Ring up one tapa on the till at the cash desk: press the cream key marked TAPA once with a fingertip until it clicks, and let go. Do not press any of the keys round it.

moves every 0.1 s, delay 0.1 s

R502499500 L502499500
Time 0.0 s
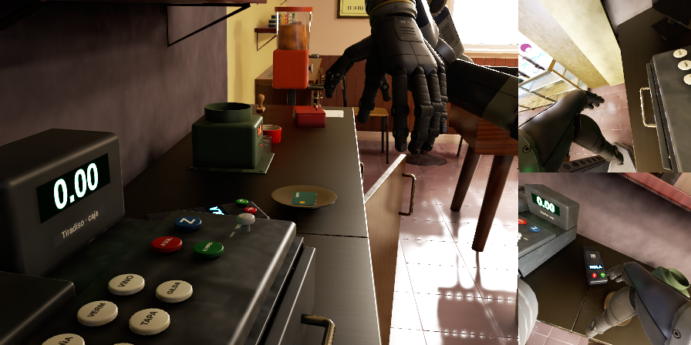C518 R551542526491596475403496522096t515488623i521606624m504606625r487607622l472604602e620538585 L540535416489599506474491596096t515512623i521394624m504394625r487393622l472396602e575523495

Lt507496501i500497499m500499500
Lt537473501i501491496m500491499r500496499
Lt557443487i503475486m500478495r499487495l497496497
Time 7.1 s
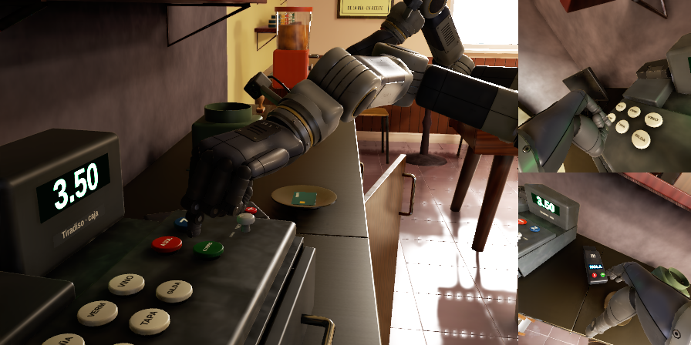C518 R551542526491596475403497522096t515488623i521606624m504606625r487607622l472604602e620538585 L484555381461590482563541566000t521456580i517453624m506456574r490460566l478461560e557525474

R502499500
hold
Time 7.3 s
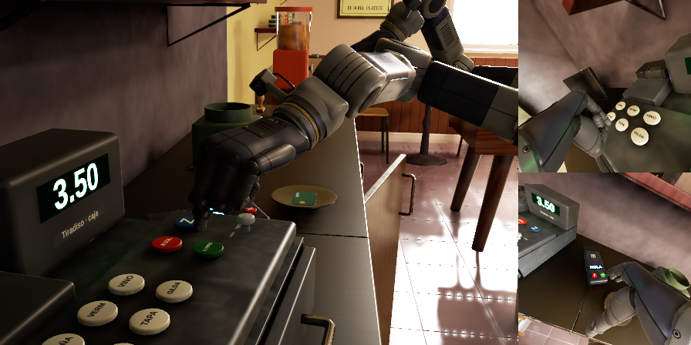C518 R551542526491596475403497522096t515488623i521606624m504606625r487607622l472604602e620538585 L486554382461590482563540566000t521456580i517452625m506456574r490460566l478461560e558523475

hold
Lt500500502i499497501m500500501
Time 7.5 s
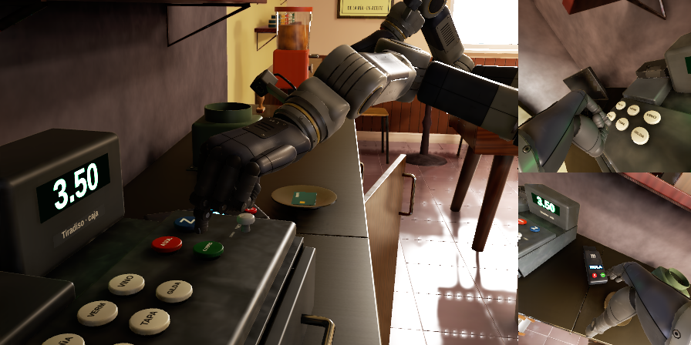C518 R551541525491596475403497522096t515488623i521606624m504606625r487607622l472604602e620538585 L486555382461590482563540566000t521456580i517452625m506456574r490460566l478461560e558524475

Lt499500515i499483504m500499512r500501505l500500501
Lt497517537i500463504m499490532r499498526l501503514
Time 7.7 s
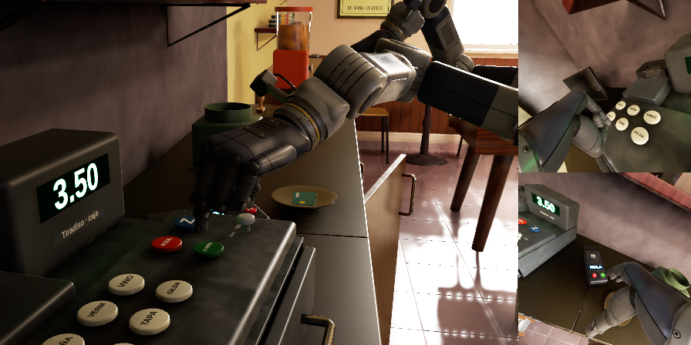C518 R551541526491596475403497522096t515488623i521606624m504606625r487607622l472604602e620538585 L486555382461590482563540566000t521456581i517451625m506456574r490460566l478461560e558524475

Lt495545541i502453500m498461546r498471550l499490538
Lt495551525i504466497m498441535r498443548l495457545
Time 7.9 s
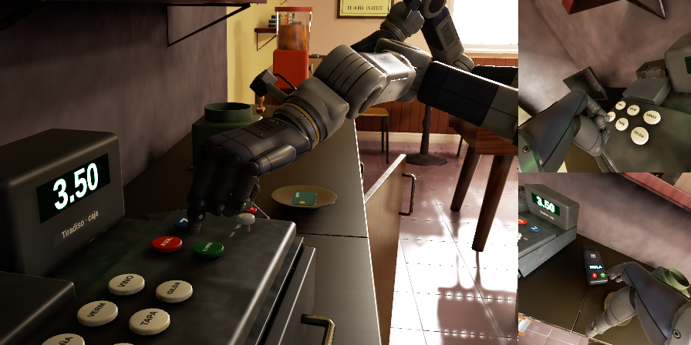C518 R551542526491596475403497522096t515488623i521606624m504606625r487607622l472604602e620538585 L486555382461590482563540566000t520458599i516433629m506456590r490462576l478463564e558524475

Lt497538505i504478495m499450516r499443526l494435525
Lt499518497r499461504l496451505
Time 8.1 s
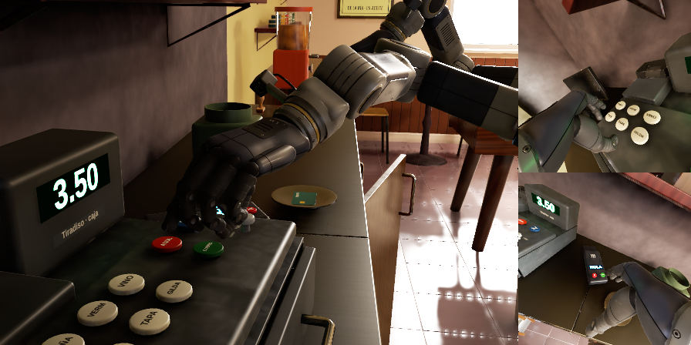C518 R551541526491596475403497522096t515488623i521606624m504606625r487607622l472604602e620538585 L486555382461590482563540566067t516494626i519404627m504421623r488434618l476450600e558524475

Lm500491500r500482498l499474494
hold
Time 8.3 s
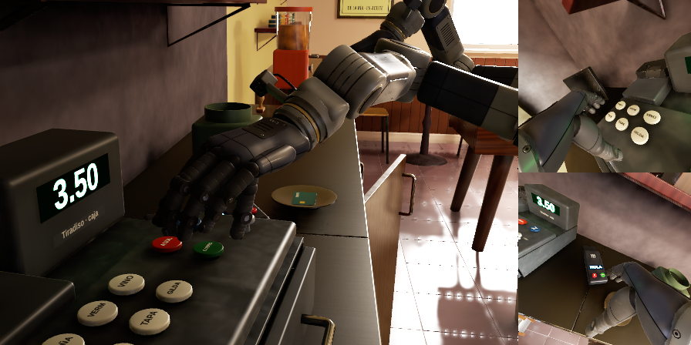C518 R551541526491596475403497522096t515488623i521606624m504606625r487607622l472604602e620538585 L486555382461590482563540566096t515509624i521396624m504396625r488401623l472405606e558524475

Ll500496498
hold
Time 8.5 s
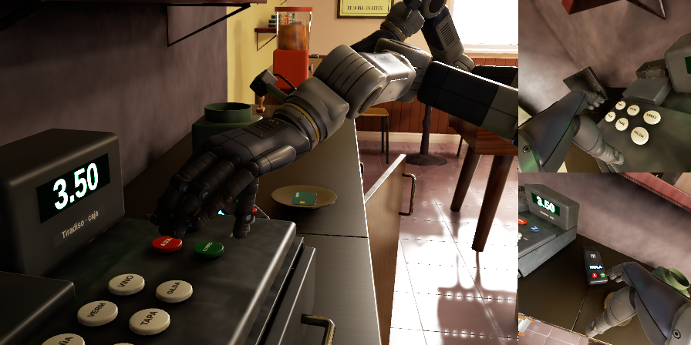C518 R551541526491596475403497522096t515488623i521606624m504606625r487607622l472604602e620538585 L486555382461590482563540566096t515512623i521395624m504394626r488394622l473398604e558524475

hold
hold
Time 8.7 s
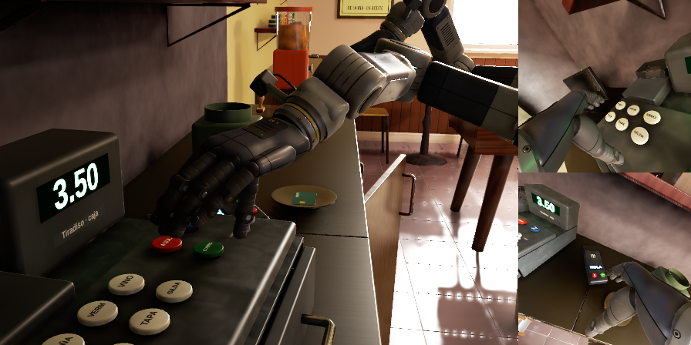C518 R551541526491596475403497522096t515488623i521606624m504606625r487607622l472604602e620538585 L486555382461590482563540566096t515512623i521394624m504393626r488393622l472397603e558524475

hold
hold
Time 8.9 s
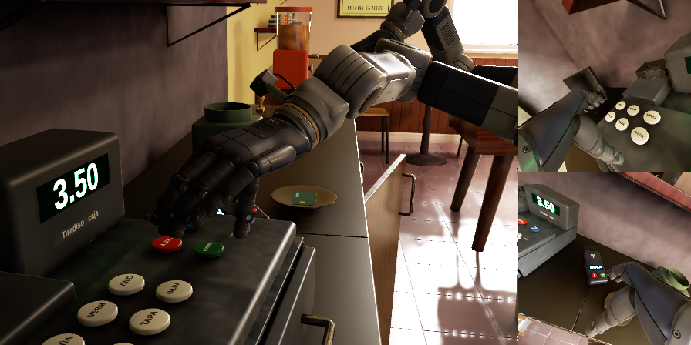C518 R551541526491596475403497522096t515488623i521606624m504606625r487607622l472604602e620538585 L486555382461590482563540566096t515512623i521394624m504393626r488393622l472396602e558524475

hold
hold
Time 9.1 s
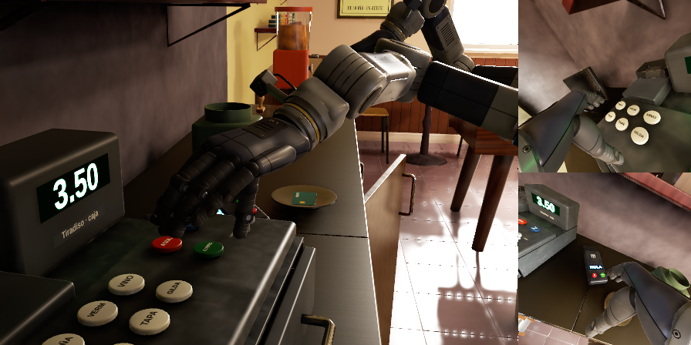C518 R551541526491596475403497522096t515488623i521606624m504606625r487607622l472604602e620538585 L486555382461590482563540566096t515512623i521394624m504393626r488393622l472396602e558524475

hold
hold
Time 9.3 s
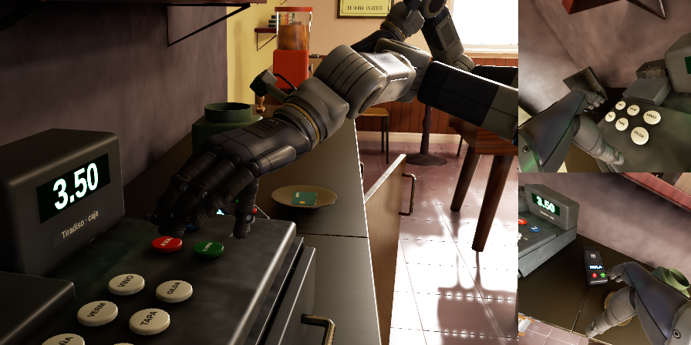C518 R551541526491596475403497522096t515488623i521606624m504606625r487607622l472604602e620538585 L486555382461590482563540566096t515512623i521394624m504393626r488393622l472396602e558524475

hold
hold
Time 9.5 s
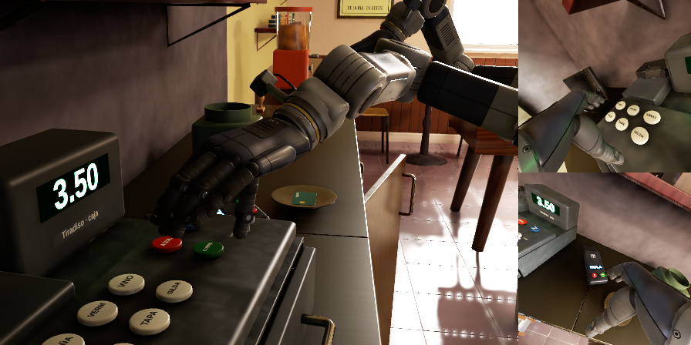C518 R551541526491596475403497522096t515488623i521606624m504606625r487607622l472604602e620538585 L486555382461590482563540566096t515512623i521394624m504393626r488393622l472396602e558524475

hold
hold
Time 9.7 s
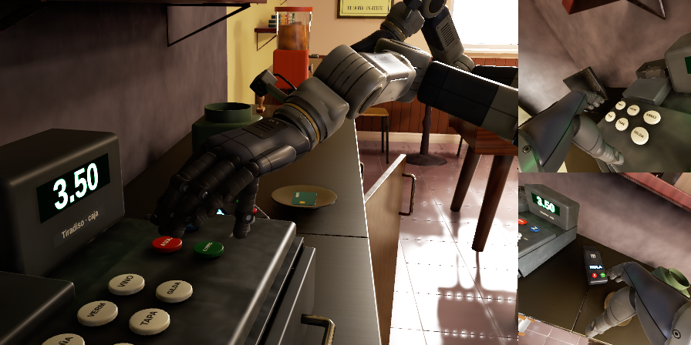C518 R551541526491596475403497522096t515488623i521606624m504606625r487607622l472604602e620538585 L486555382461590482563540566096t515512623i521394624m504393626r488393622l472396602e558524475

hold
hold
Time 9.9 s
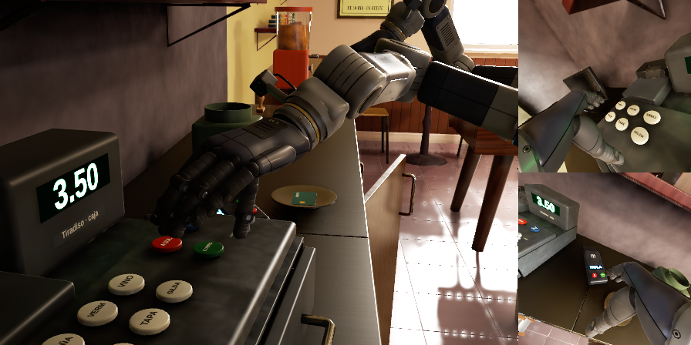C518 R551541526491596475403497522096t515488623i521606624m504606625r487607622l472604602e620538585 L486555382461590482563540566096t515512623i521394624m504393626r488393622l472396602e558524475

hold
hold
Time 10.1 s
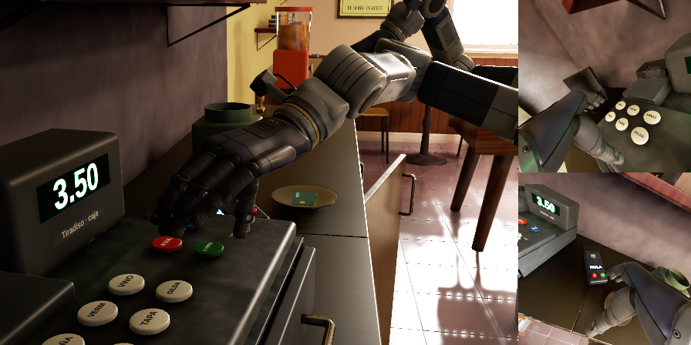C518 R551541526491596475403497522096t515488623i521606624m504606625r487607622l472604602e620538585 L486555382461590482563540566096t515512623i521394624m504393626r488393622l472396602e558524475

done
